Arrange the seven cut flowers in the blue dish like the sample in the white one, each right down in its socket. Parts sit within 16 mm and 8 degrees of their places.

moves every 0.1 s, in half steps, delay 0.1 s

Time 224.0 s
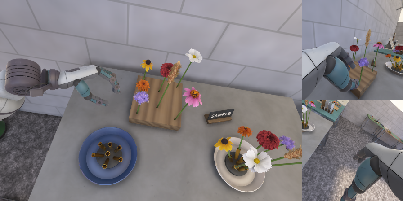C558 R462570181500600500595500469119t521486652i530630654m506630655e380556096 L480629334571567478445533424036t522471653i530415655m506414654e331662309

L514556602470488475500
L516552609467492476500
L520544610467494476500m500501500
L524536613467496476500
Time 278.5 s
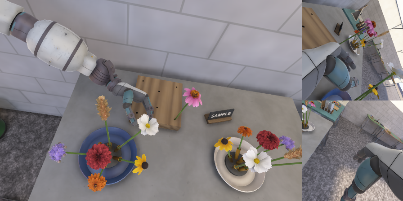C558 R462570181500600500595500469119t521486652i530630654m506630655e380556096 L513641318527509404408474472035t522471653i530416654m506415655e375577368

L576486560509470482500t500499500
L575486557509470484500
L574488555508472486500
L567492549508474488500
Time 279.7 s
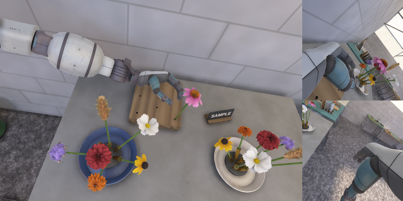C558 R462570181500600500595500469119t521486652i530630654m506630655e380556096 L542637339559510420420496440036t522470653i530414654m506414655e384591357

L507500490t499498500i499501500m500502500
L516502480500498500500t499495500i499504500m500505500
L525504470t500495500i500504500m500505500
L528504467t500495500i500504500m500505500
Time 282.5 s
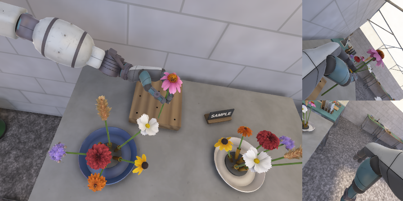C558 R462570182500600500595500469119t521486652i530630654m506630655e380556096 L525618326541502409409507459001t522454653i530432654m506433654e375581367

L396494487497536480500
L398496485497536480500
L399494481499536481500
L398496477501536482500
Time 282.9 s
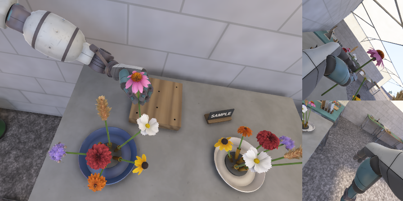C558 R462570181500600500595500469119t521486652i530630654m506630655e380556096 L502616323518498402403519482001t522454653i530432654m506433654e369575372

L398498473501536484500
L402502465501536484500
L406506458503534484500
L413512454502532486500
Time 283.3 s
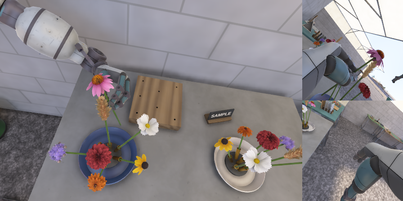C558 R462570181500600500595500469119t521486652i530630654m506630655e380556096 L480616316494498400405530505001t522454653i530432654m506433654e365570375

L420516454504530487500
L435516458503526488500
L452514465502520492500
L467514476502514494500
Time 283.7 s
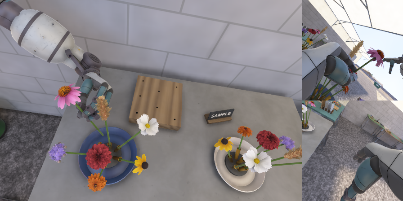C558 R462570181500600500595500469119t521486652i530630654m506630655e380556096 L463619306474502403411538525001t522453653i530432654m506433654e364569375

L483510487501510496500
L493504494
hold
hold
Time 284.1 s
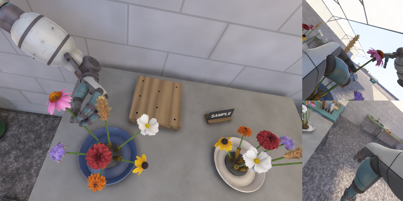C558 R462570181500600500595500469119t521486652i530630654m506630655e380556096 L460620304470503405413540529001t522453653i530432654m506433654e365570375

hold
L503512497
L504522495499500502500
L506526493
L506522495501500502500
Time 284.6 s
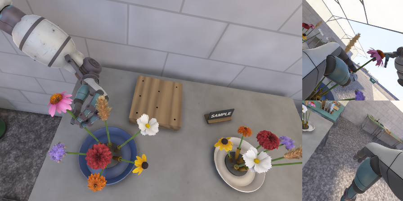C558 R462570181500600500595500469119t521486652i530630654m506630655e380556096 L460622304470503405413539529001t522453653i530432654m506433654e365572374

L506520495
L506520495
L508524494t499495499
L510530495
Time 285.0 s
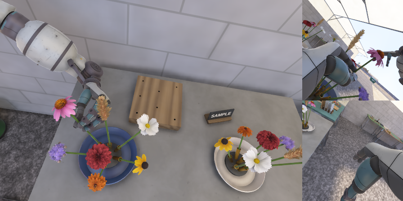C558 R462570181500600500595500469119t521486652i530630654m506630655e380556096 L462627303470503405412538529001t522453653i530432654m506433654e366576373

L512534495
L511534497
L507528496
L505518497
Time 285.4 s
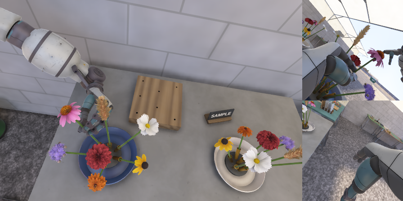C558 R462571181500600500595500469119t521486652i530630654m506630655e380556096 L464634302470503405412538529001t521454653i530432654m506433654e369583370

hold
L500504500
hold
hold
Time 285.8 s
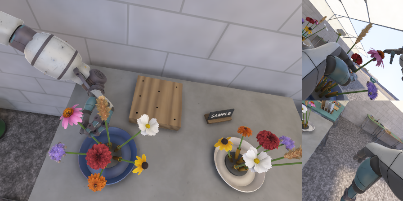C558 R462570181500600500595500469119t521486652i530630654m506630655e380556096 L464636302470503405412538529001t522453653i530432654m506433654e369585369

L502502501t500496499
L501502502t500499500i500501500m500501500
L504502509t500501500i500499500m500499500
L506502516
L509500526t500501500i500499500m500499500
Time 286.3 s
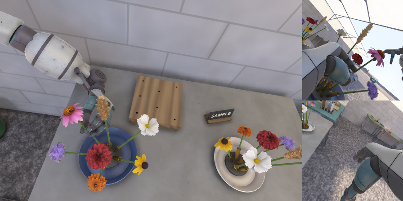C558 R462571181500600500595500469119t521486652i530630654m506630655e380556096 L465636303470503405412538529003t522455653i530431654m506432655e369585369

L515494534i500498500m500499500
L531476538t500503500i500497500m500497500
L547458539t500506500i500493500m500492500e524498488
L560442536499500498500t499509500i500490500m500489500e532498482
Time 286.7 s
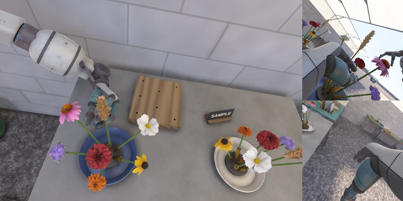C558 R462570181500600500595500469119t521486652i530630654m506630655e380556096 L471631311470503405412538529010t522458654i530428654m506428655e372586367

L569434535t499511500i500489500m500488500
L574430534t500511500i500488500m500488500
L572432531t500512500i500489500m500489500
L569434528t500512500i500489500m500489500
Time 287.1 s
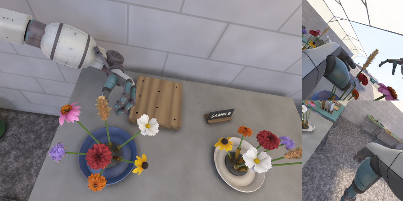C558 R462571181500600500595500469119t521486652i530630654m506630655e380556096 L487617318470503405413539529038t521471654i530413654m506413655e381586361

L561438526499500502500t500512500i500489500m500489500
L552448523t500511500i500489500m500489500
L541460518t500509500i500490500m500491500
L528474510500498500500
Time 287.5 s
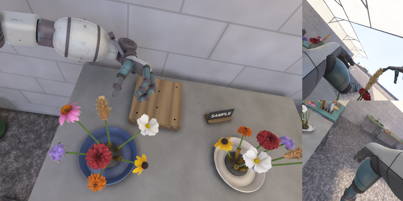C558 R462570181500600500595500469119t521486652i530630654m506630655e380556096 L497607323469503405412538529062t521483654i530401654m506401655e389586355

L517484507
L507492504
hold
L500500500
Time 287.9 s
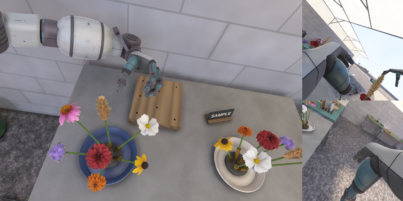C558 R462570181500600500595500469119t521486652i530630654m506630655e380556096 L500604324470503405412538529070t521487654i530397654m506397655e393586352

hold
hold
hold
hold
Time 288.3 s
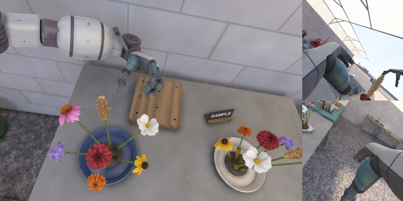C558 R462570181500600500595500469119t521486652i530630654m506630655e380556096 L501604324470503405412538529070t521487654i530397654m506397655e393586352

hold
hold
hold
hold
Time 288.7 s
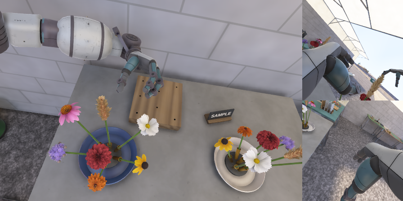C558 R462570181500600500595500469119t521486652i530630654m506630655e380556096 L500604324470503405412538529070t521487654i530397654m506397655e393586352

done
